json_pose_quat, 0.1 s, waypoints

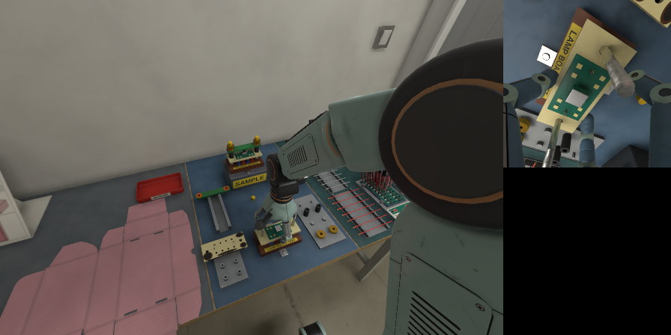R 363 -10 53, 1 0 -100, 100 1 1, 65, tips 0 -44 147, 34 20 146, -34 20 146. Base. Camera 61 181 611, 70 -26 -66, -34 -94 0
{"arm": {"position": [0.363, -0.010, 0.053], "rotation": [0.002, 0.703, 0.711, 0.003], "gripper": 0.065, "thumb": [0.000, -0.044, 0.147], "index": [0.034, 0.020, 0.146], "middle": [-0.034, 0.020, 0.146]}, "base": [0.000, 0.000, 0.000]}

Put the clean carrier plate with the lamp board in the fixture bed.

{"arm": {"rotation": [0.000, 0.700, 0.714, 0.002], "gripper": 0.050, "thumb": [0.000, -0.036, 0.145], "index": [0.033, 0.015, 0.145], "middle": [-0.033, 0.015, 0.145]}}
